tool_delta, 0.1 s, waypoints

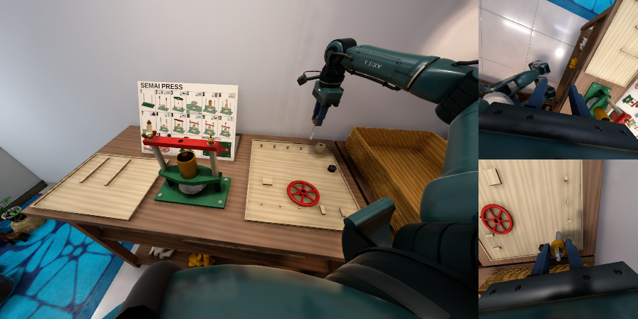R 286 284 533, 2 100 0, 3 0 100, 29. L -368 164 78, 0 100 0, 1 0 100, 42. Base. Head -24 42. Camera 465, 0 67 74, 100 0 0

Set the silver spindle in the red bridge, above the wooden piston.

R598457458501501450471 L501500499 B500500500 E503500
